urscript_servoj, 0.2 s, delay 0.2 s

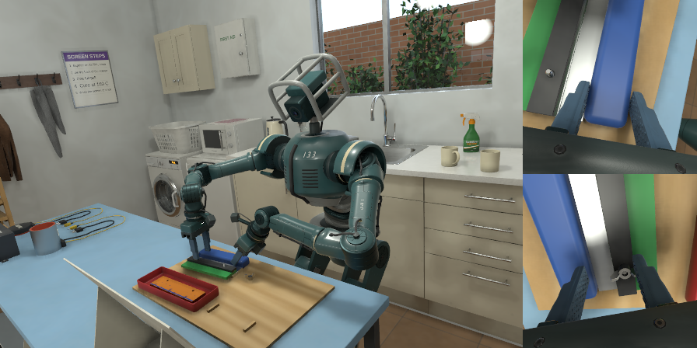R joints 81 34 -83 96 -97 94 -50, 473 -130 61, -1 0 -100, 93 37 -1, 49. L joints 61 34 -78 120 -121 59 13, 388 -29 39, 21 -60 -77, -95 -33 0, 45. Torso joints 368. Base. Camera 937 938 599, -55 -79 -25, -80 59 -11
servoj([1.4166, 0.5874, -1.4418, 1.6776, -1.6898, 1.6338, -0.8755]) # right
rq_move(140) # right
servoj([1.0685, 0.6009, -1.3604, 2.1024, -2.1121, 1.0298, 0.2236]) # left
rq_move(151) # left
set_torso([0.368])
set_base([0.000, 0.000, 0.0000])

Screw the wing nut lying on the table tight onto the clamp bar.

servoj([1.4110, 0.6760, -1.4339, 1.6983, -1.6919, 1.6240, -0.9473]) # right
servoj([1.0665, 0.5974, -1.3685, 2.0945, -2.1127, 1.0352, 0.2175]) # left
rq_move(183) # left
set_base([0.000, 0.000, 0.0003])
